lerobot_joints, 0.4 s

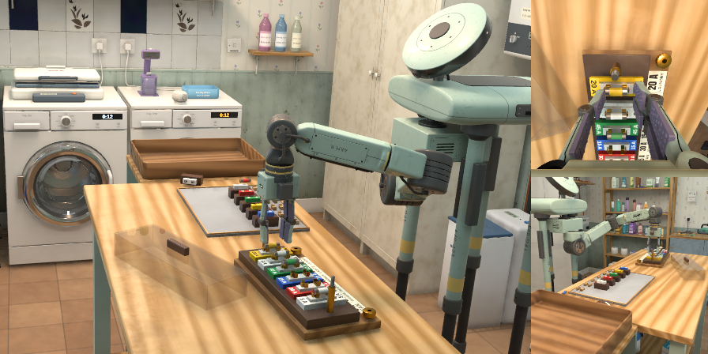R joints -76 111 78 89 68 102 67, 682 244 100, 0 0 -100, -99 -11 0, 43. Torso joints 605. Base. Camera 1213 1740 708, -30 -91 -28, -95 30 6
{"j1.pos": -76.3, "j2.pos": 111.4, "j3.pos": 78.3, "j4.pos": 88.8, "j5.pos": 68.3, "j6.pos": 101.6, "j7.pos": 66.6, "grip.pos": 36, "t1.pos": 605.4, "forward.pos": 0.0, "left.pos": 0.0, "turn_left.pos": 0.0}

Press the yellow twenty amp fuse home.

{"j1.pos": -76.5, "j2.pos": 111.5, "j3.pos": 78.1, "j4.pos": 89.3, "j5.pos": 68.1, "j6.pos": 101.5, "j7.pos": 66.2, "grip.pos": 6, "t1.pos": 605.4, "forward.pos": 0.0, "left.pos": 0.0, "turn_left.pos": 0.0}
